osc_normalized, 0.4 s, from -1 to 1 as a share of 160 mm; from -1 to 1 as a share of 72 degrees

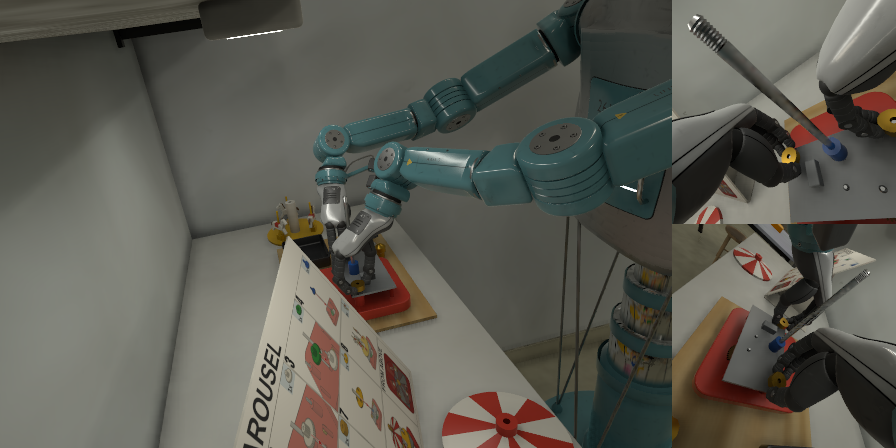R 596 -134 880, 0 0 -100, 24 97 0, 20, tips 16 28 124, 24 62 125, 7 63 125. L 581 -12 880, 0 0 -100, -88 -47 0, 19, tips 15 -29 124, 24 -64 126, 6 -63 126. Base. Camera 624 678 1338, -3 -90 -44, -99 9 -13

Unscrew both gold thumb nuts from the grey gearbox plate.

[0.002, 0.000, 0.002, -0.002, 0.000, -0.521, 0.44, -0.001, -0.025, 0.002, 0.002, 0.033, 0.002, 0.001, 0.028, 0.002, -0.002, 0.000, -0.004, 0.002, -0.001, -0.524, 0.44, 0.000, 0.034, 0.002, 0.001, -0.033, 0.001, -0.001, -0.042, 0.003, 0.000, 0.000, 0.000]
